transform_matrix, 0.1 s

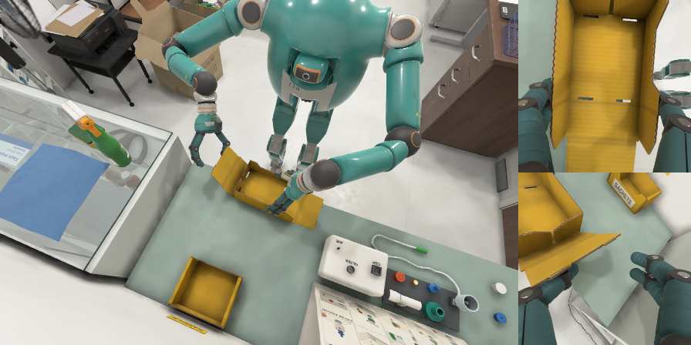R 522 -223 957, 70 27 -66, 65 -63 43, 66, tips 0 -43 145, 12 41 146, -12 41 146. L 542 17 907, -3 -42 -91, -100 8 0, 124, tips 0 73 145, 12 -68 148, -12 -68 148. Base. Camera 847 41 1651, -42 -13 -90, -31 95 1
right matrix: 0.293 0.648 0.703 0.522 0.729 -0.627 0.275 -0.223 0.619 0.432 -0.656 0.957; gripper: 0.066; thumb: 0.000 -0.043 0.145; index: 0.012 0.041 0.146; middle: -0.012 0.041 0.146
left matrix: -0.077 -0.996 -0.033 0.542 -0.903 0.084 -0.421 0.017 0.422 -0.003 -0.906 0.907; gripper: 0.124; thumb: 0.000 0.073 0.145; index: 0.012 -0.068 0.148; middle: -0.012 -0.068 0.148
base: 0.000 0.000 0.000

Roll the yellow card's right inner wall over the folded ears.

right matrix: 0.417 0.571 0.707 0.525 0.623 -0.746 0.234 -0.222 0.661 0.343 -0.667 0.959; gripper: 0.067; thumb: 0.000 -0.042 0.145
left matrix: -0.077 -0.996 -0.033 0.541 -0.903 0.084 -0.421 0.018 0.423 -0.003 -0.906 0.899; gripper: 0.109; thumb: 0.000 0.057 0.150; index: 0.012 -0.060 0.150; middle: -0.012 -0.050 0.152
